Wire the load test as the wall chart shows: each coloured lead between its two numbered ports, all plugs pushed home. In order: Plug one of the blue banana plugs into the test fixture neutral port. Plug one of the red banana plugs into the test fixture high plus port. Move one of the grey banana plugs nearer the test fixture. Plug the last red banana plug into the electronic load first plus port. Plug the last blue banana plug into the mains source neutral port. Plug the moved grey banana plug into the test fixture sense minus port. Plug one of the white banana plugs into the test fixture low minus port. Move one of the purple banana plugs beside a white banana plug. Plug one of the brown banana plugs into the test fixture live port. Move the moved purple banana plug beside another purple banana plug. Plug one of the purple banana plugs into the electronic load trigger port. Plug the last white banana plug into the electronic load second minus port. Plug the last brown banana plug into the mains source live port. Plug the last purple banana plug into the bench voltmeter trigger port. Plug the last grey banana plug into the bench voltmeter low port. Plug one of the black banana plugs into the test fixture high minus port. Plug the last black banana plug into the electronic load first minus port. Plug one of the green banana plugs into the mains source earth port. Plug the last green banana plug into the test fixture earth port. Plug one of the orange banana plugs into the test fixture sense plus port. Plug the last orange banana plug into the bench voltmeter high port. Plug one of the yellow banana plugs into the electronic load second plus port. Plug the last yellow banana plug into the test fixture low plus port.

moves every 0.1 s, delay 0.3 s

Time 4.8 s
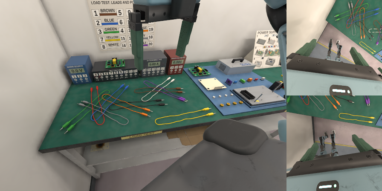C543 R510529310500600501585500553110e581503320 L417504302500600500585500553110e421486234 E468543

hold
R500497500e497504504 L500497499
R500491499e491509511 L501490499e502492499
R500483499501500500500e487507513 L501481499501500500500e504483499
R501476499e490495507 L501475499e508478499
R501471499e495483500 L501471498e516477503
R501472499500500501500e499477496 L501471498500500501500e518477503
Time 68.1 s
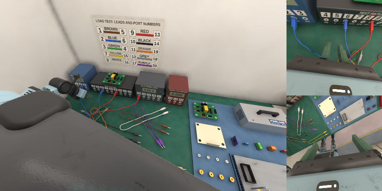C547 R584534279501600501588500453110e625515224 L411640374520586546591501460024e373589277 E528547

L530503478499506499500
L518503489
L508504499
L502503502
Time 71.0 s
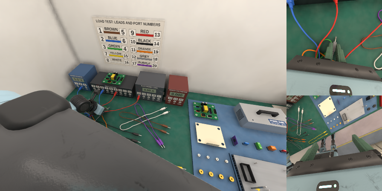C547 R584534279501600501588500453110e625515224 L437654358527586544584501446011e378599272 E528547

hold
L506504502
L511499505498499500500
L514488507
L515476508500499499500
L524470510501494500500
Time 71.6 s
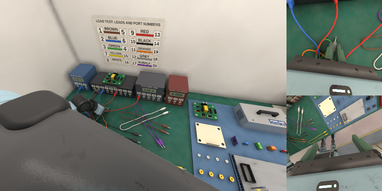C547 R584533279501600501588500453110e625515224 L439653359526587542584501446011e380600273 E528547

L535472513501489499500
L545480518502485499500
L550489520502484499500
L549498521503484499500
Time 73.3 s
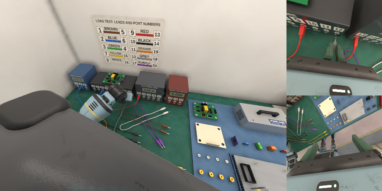C547 R584533279501600501588500453110e625515224 L473645375512584553598500478010e413615293 E528547

L502500509
L502500509
L501501507
hold
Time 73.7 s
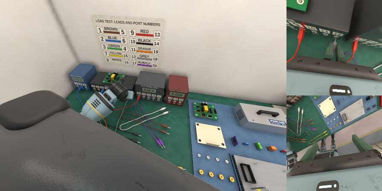C547 R584533279501600501588500453110e625515224 L474645379511584553598500480010e415614295 E528547

hold
hold
hold
L500500503
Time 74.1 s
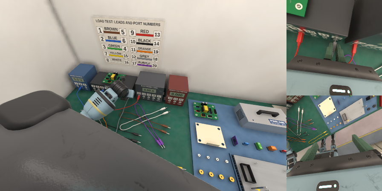C547 R584533279501600501588500453110e625515224 L475645381511584553598500479010e417614297 E528547

L501500507
L502501510
L502501512
hold
hold
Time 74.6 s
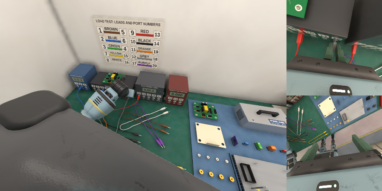C547 R584533279501600501588500453110e625515225 L475645382511585552598500479010e417614298 E528547

L500500504
L499500501
L499500500
hold
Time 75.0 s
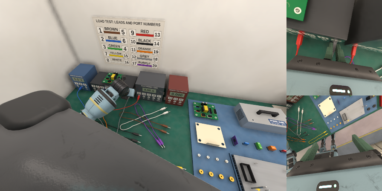C547 R584533279501600501588500453110e625515225 L475645383511585552598500479010e419613299 E528547

hold
L500500500501500500513
hold
hold
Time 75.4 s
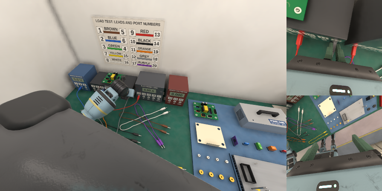C547 R584533279501600501588500453110e625515224 L475645382511584552598500479010e418613298 E528547

hold
hold
L499495497
L500488493500501500500
L508481485499506500500
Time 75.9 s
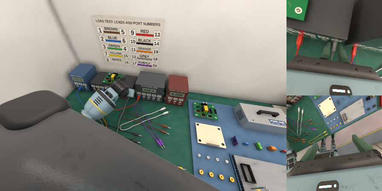C547 R584533279501600501588500453110e625515224 L475645382511584553598500479023e418614297 E528547

L520479479499512500500
L537488480499519501500
L552501483498524501500
L559507484498526501500
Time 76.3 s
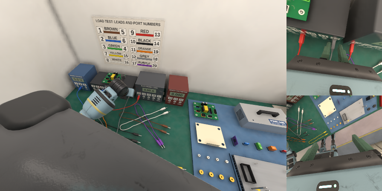C547 R584533279501600501588500453110e625515224 L476640379513584552597500476023e416613297 E528547

L559507483499527500500
L558507483499527500500
L557507483499526501500
L555507484499525501500
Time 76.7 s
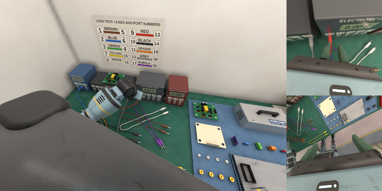C547 R584533279501600501588500453110e625515224 L496638371528585544584501446023e422613301 E528547

L550507485499523501500
L539505488499518501500
L526503492499512500500
L514503497500506500500
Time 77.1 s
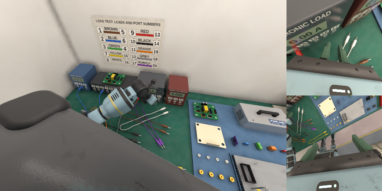C547 R584533279501600501588500453110e625515224 L520641364541586529557500418023e435611306 E528547

L507503500
L502502501
hold
hold
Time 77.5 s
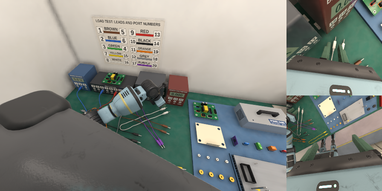C547 R584533279501600501588500453110e625515224 L533643360546587520540500408023e443609309 E528547

L501504500500501500500
L502509500
L503516499500502500500
L503520499
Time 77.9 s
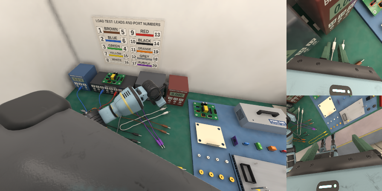C547 R584533279501600501588500453110e625515224 L534643360546587520540500408023e444609309 E528547

L502519499
L501516500
L500511501
L500507500
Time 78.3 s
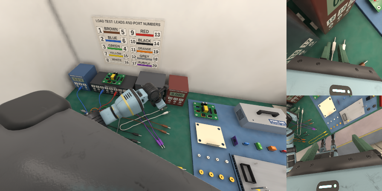C547 R584533279501600501588500453110e625515224 L535650360546587519538500407023e445610308 E528547

hold
hold
L500505500500501500476
hold
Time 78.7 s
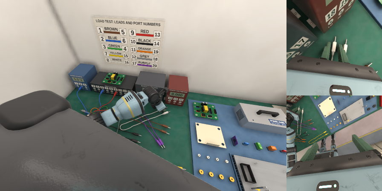C547 R584533279501600501588500453110e625515224 L535654360546587519538500407023e445611307 E528547

L499505501500500501500
L498505504500499501500
hold
hold
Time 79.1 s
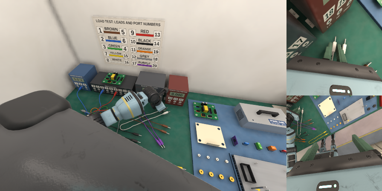C547 R584534279501600501588500453110e625515224 L535654359547586518536500407011e445611307 E528547

hold
hold
L498497503
L497488503501498501500
L492472502501495500500
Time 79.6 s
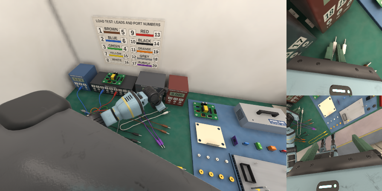C547 R584534279501600501588500453110e625515224 L535654360548586518537499407011e445611307 E528547

L481463500500492500500
L462471500500489500500
L445485501500486500500
L437493501499484500500
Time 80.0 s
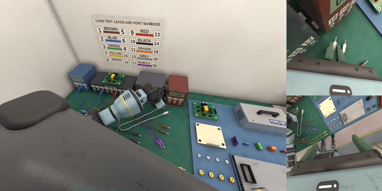C547 R584533279501600501588500453110e625515224 L532646360546586521541500409011e443610307 E528547

L437493502499483500500
L437495505500483500500
L437496507500483500500
L437498511500483500500
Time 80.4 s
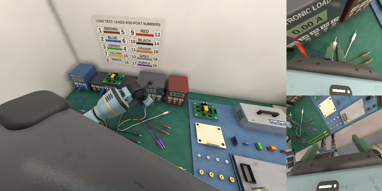C547 R584533279501600501588500453110e625515224 L510639361541586530560500420011e427611304 E528547

L438500515500483500500
L439501518501483500500
L440501520501483500500
L439502520500483500500
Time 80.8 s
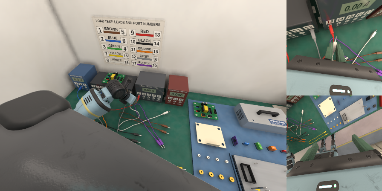C547 R584533279501600501588500453110e625515224 L482637365532586539578500438011e408610297 E528547

L440503520500483500500
L443506521501484500500
L450510520501485500500
L469516516500489501500
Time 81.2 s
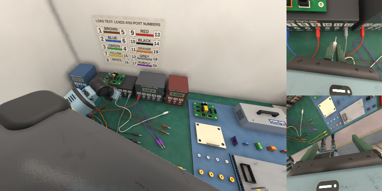C547 R584533279501600501588500453110e625515224 L456638373521586546591499459011e395605291 E528547

L487518512500494501500
L498512508
L501504505500499500500
hold
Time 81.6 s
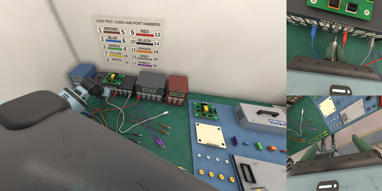C547 R584533279501600501588500453110e625515224 L439644381512586550597500477011e391604288 E528547

hold
hold
hold
L501501503
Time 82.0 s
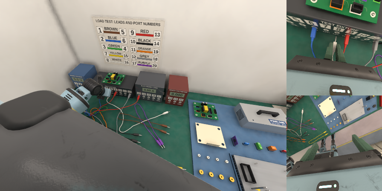C547 R584533279501600501588500453110e625515224 L439645383511586550598500479011e393605289 E528547

L502501505500499500500
L502500507
L502500509
L501500510
L501500510
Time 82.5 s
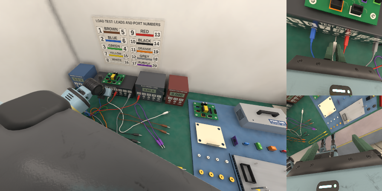C547 R584533279501600501588500453110e625515224 L439646384511586550598500479011e394605290 E528547

L501500509
hold
hold
hold
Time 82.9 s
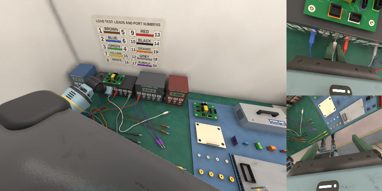C547 R584533279501600501588500453110e625515224 L440646388511586550598500479011e396605294 E528547

L500500503
L501500507
L501501510
L501501511501499500500
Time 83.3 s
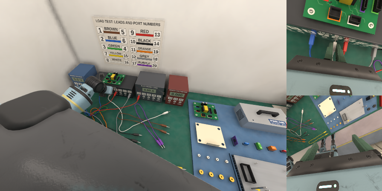C547 R584533279501600501588500453110e625515224 L440646388511586550598500479011e397605294 E528547

L501501511
L500501507
L499501503
L499501500
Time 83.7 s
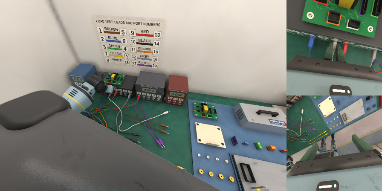C547 R584533279501600501588500453110e625515225 L441646391510586549598500480011e398605296 E528547

L499501499
L499501499501500500500
hold
hold
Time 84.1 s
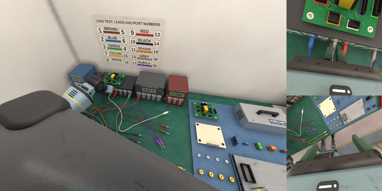C547 R584533279501600501588500453110e625515224 L441646390510586550598500480011e398605295 E528547

L499500500499500500513
hold
L500500500500500500500
hold
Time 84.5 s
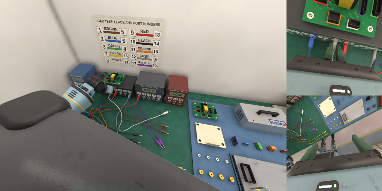C547 R584534279501600501588500453110e625515224 L441646390511585551598500480012e397605295 E528547

L501496497
L500490494500502500500
L503483487500507500500
L509478476500514500500
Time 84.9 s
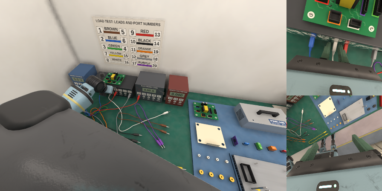C547 R584533279501600501588500453110e625515224 L441646390511586550598500480024e398605295 E528547

L519481469500521500500
L530492467499526501500
L537501466499528501500
L538504466499529500500
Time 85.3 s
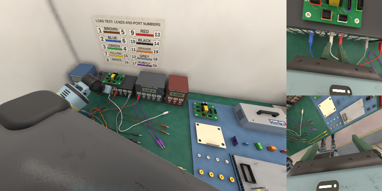C547 R584533279501600501588500453110e625515224 L443638382518585549594500466024e392602292 E528547

L537504466499529500500e498499499
L537504465500529500500
L537504465500529500500
L536503465499529500500
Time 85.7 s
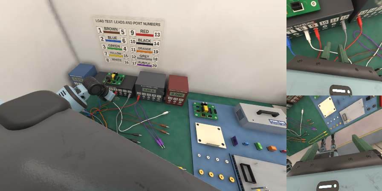C547 R584534279501600501588500453110e625515224 L458637368535586537572500431024e387599291 E528547

L535503465499529500500
L534503465499528500500
L534503465499528500500
L534503465500529500500
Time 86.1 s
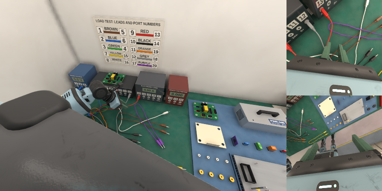C547 R584533279501600501588500453110e625515224 L474639353547586519537500407024e389599292 E528547

L534503465500529500500
L534503465500528501500
L533503466500528501500e530512512
L532503466499528500500e533512512
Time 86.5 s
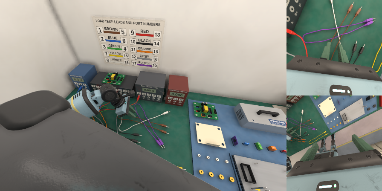C547 R584533279501600501588500453110e625515224 L489640338551586498495500400024e395601297 E528547

L532504465499528500500e535510512
L532503466500529500500e538508512
L531503467500528501500
L530503468500527501500
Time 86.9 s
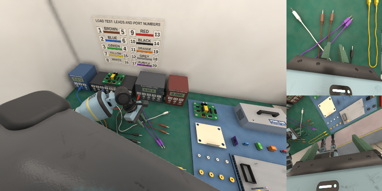C547 R584533279501600501588500453110e625515224 L503641322545586477454500411024e407605302 E528547

L525502472500523500500
L518501480500517500500
L511502487500510500500
L507503493500504500500
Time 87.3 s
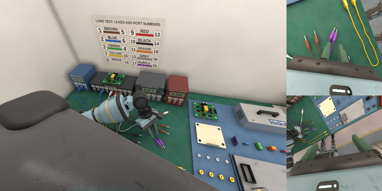C547 R584533279501600501588500453110e625515224 L516642308531587461422500437024e424608307 E528547

L502503497
L501501499
hold
hold
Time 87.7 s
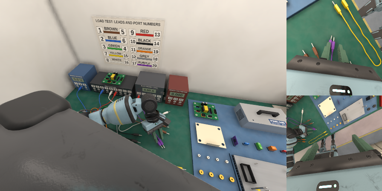C547 R584533279501600501588500453110e625515224 L520643303526587457415500448024e432609308 E528547

hold
L496503504500498500496
L493507509500497500488
L490514513500496500500
L489520514500495500500
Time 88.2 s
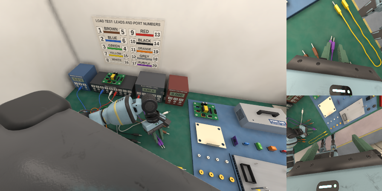C547 R584533279501600501588500453110e625515224 L520644304526587458415500447021e431609308 E528547

L492522509
L497519503
L500512501
L500506501
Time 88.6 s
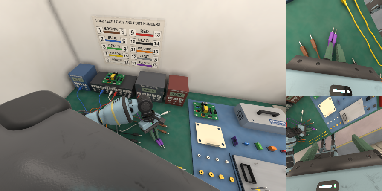C547 R584533279501600501588500453110e625515224 L516650308529587459418500442012e428609307 E528547

L500506501500500500488
hold
hold
hold
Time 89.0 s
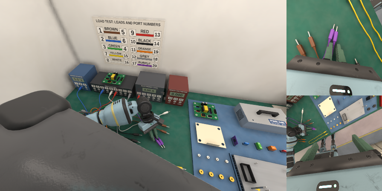C547 R584533279501600501588500453110e625515224 L516653309529586459418500442012e427610306 E528547

hold
hold
L501498500501499500500
L502489501501497500500
L506474505501492500500
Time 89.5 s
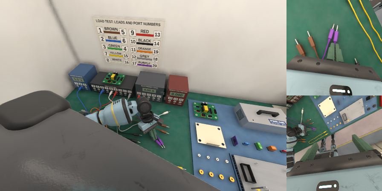C547 R584533279501600501588500453110e625515224 L516653309529586458418499442002e427610306 E528547

L509465510501486500500
L515475517500479500500
L521491524499474500500
L524499528500472499500
